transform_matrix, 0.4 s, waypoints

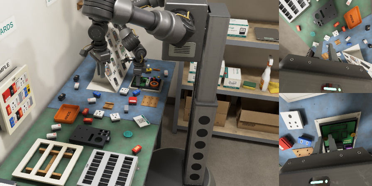R 261 -135 42, 0 0 -100, -7 -100 0, 19. L 400 255 324, 0 0 -100, 61 -79 0, 20. Base. Camera 139 1442 1045, 6 -82 -56, -100 -8 2
right matrix: 0.997 -0.072 0.000 0.261 -0.072 -0.997 0.002 -0.135 0.000 -0.002 -1.000 0.042; gripper: 0.019
left matrix: 0.795 0.607 0.000 0.400 0.607 -0.795 0.002 0.255 0.001 -0.002 -1.000 0.324; gripper: 0.020
base: 0.000 0.000 0.000

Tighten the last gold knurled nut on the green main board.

right matrix: 0.578 0.816 -0.003 0.260 0.816 -0.578 0.000 -0.135 -0.002 -0.002 -1.000 0.041
left matrix: 0.798 0.602 0.000 0.400 0.602 -0.798 0.005 0.255 0.003 -0.003 -1.000 0.325
base: 0.000 0.000 -0.001
